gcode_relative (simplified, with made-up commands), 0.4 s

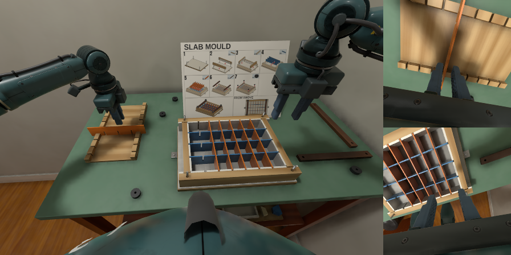R 428 -218 210, 0 0 -100, 0 -100 0, 41. L 515 278 90, 0 -1 -100, 99 11 0, 17. Base. Head 3 46. Camera 110 4 477, 70 3 -72, 5 -100 0

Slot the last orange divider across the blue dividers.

T2 G91 G1 X0.4 Y0.5 Z-3.3 A0.1 B0.1 C0.3 S16.8
